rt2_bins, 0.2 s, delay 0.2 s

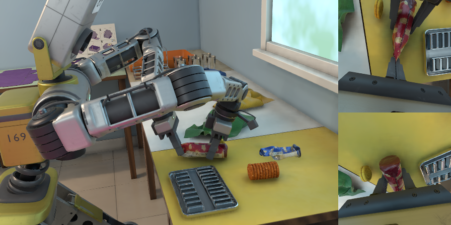R 446 -13 22, -33 11 -94, -31 -95 0, 37. L 357 16 26, 32 -11 -94, -30 -95 1, 0. Base. Camera 194 -941 514, 13 93 -35, 98 -17 -7

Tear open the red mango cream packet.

0 128 128 128 128 128 128 178 128 128 128 128 128 128 254 128 128 128
